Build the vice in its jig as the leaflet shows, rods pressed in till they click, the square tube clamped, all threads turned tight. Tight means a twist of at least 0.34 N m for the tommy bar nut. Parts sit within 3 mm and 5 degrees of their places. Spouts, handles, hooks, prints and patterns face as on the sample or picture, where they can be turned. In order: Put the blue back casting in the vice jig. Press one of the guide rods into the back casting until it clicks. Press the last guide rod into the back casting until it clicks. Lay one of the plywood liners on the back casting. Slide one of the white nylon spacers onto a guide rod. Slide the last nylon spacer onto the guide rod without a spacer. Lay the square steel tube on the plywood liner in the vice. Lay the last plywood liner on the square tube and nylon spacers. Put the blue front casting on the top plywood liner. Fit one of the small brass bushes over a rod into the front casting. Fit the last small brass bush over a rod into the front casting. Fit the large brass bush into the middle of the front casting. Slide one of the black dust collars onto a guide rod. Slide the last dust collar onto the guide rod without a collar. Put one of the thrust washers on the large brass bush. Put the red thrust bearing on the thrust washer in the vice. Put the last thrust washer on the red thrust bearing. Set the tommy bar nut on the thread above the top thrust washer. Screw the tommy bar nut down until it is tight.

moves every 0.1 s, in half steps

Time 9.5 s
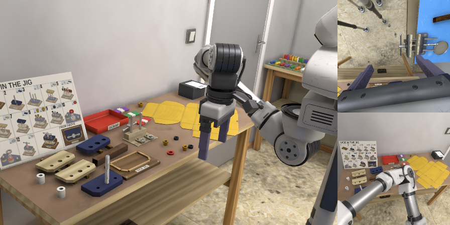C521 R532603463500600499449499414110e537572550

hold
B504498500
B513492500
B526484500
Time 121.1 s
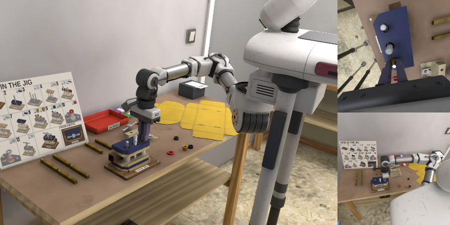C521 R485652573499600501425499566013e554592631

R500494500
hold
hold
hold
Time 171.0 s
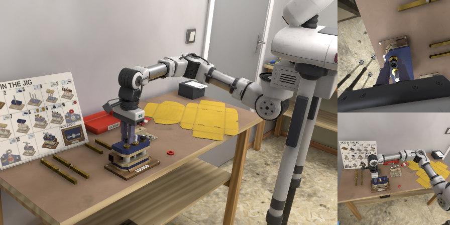C521 R471648557499600500424499565020e527593628

R500512500
R500518500
R500522500500500500500
R500528500
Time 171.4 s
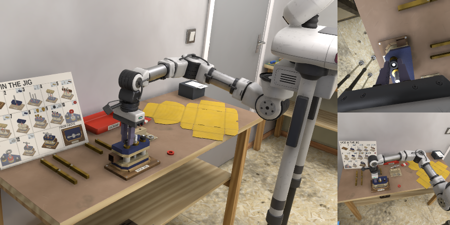C521 R471650557499600500424499565020e527594628

R500520500
R500518500
R500518500
R500516500
hold
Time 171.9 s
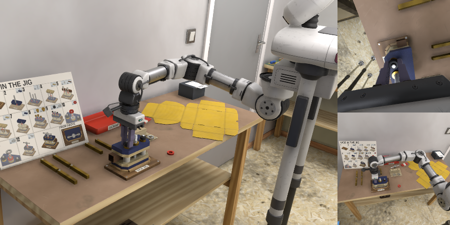C521 R471652557499600500424499565020e526595628

R500512500
R500508500
R500506500
hold
hold
R500500500
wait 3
R500500500500500500512
hold
hold
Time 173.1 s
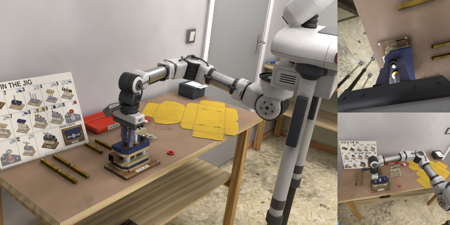C521 R471652557499600500424499565020e527595629

hold
hold
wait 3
R500488500
R501470502500500500513
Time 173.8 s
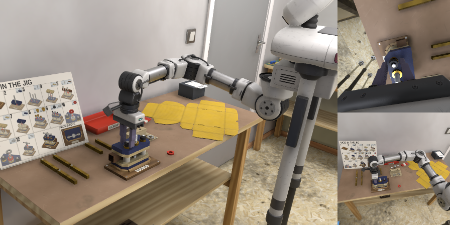C521 R471650557499600500424499565032e527595629

R503444514
R505432530
R511446564
R516474592
